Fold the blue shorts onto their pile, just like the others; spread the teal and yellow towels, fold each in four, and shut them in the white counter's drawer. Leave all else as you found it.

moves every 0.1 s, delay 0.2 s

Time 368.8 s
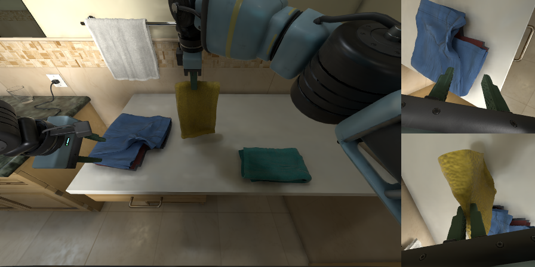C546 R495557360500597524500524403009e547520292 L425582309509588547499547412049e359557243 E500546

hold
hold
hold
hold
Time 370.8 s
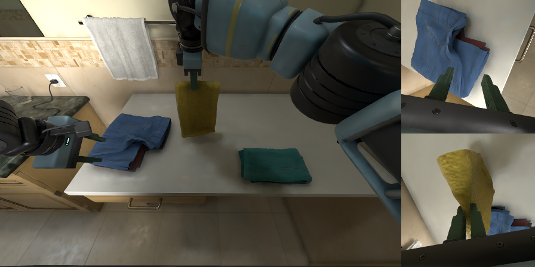C546 R495557360500597524500524403009e547520292 L425582309509588547499547412049e359557243 E500546

hold
hold
hold
hold
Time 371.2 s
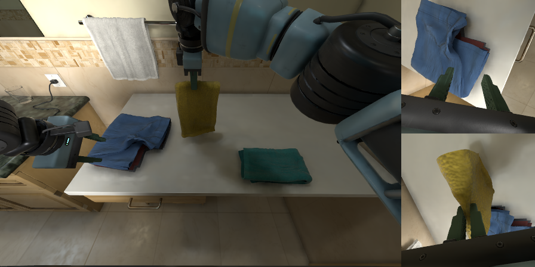C546 R495557360500597524500524403009e547520292 L425582309509588547499547412049e359557243 E500546

hold
hold
hold
hold
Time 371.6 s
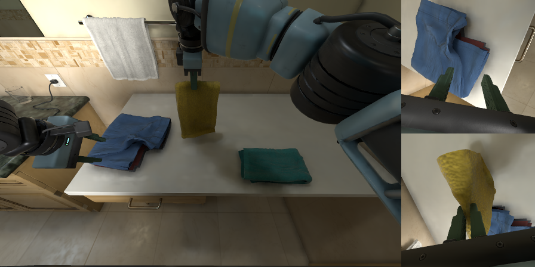C546 R495557360500597524500524403009e547520292 L425582309509588547499547412049e359557243 E500546

hold
hold
hold
hold
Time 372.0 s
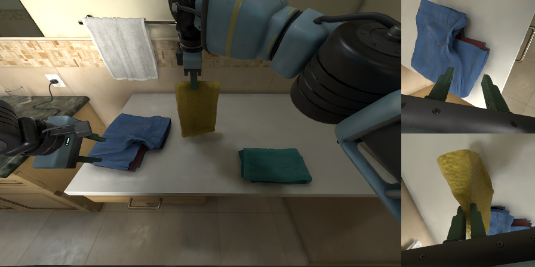C546 R495557360500597524500524403009e547520292 L425582309509588547499547412049e359557243 E500546

hold
hold
hold
hold
